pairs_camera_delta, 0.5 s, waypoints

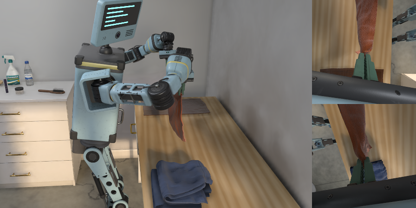R 129 -59 1610, -2 86 50, 100 -3 9, 4. L 82 -225 2014, 4 100 0, -99 4 11, 3. Base. Camera 1772, 1 -92 -38

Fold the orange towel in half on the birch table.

R: position x=-1 y=+0 z=+0 rotation rx=+0.0 ry=-0.1 rz=-0.1 grip=-4 | L: position x=-1 y=+0 z=+0 rotation rx=+0.1 ry=-0.4 rz=-0.3 grip=-1 | base forward=-76 left=+22 turn_left=+0.2
